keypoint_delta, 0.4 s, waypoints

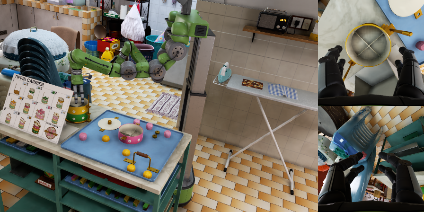R -286 808 2098, -52 85 8, 40 33 -86, 35, tips 18 -26 147, 18 25 146, -18 25 146, -18 -26 146. L -415 786 1551, 0 100 0, 41 0 -91, 126, tips 18 74 146, 18 -75 145, -18 -75 145, -18 73 146. Base. Camera 1761, 5 46 89, 99 -11 0

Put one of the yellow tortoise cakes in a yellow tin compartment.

R500500500499498504502501496t500500500i500500500m500500500r500500500 L549432440511499526500500479t500493500i500520501m500520501r500480501 B500500500
